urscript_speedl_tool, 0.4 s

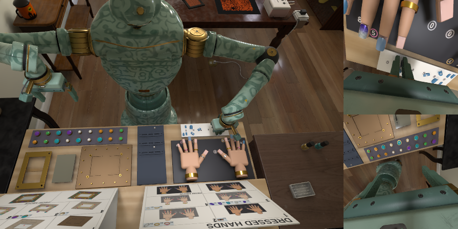R -389 637 398, 0 100 0, -100 0 -5, 110. L 279 880 377, 0 100 0, -98 0 -19, 8. Base. Camera 1682, 5 88 47, 100 -5 0

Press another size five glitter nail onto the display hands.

speedl(in_tool([0.000, 0.000, 0.000, 0.00, 0.00, 0.00]), a=5) # right
rq_move(0) # right
speedl(in_tool([0.002, 0.000, -0.007, 0.00, 0.00, 0.00]), a=5) # left
rq_move(152) # left
set_base([0.000, 0.000, 0.000])
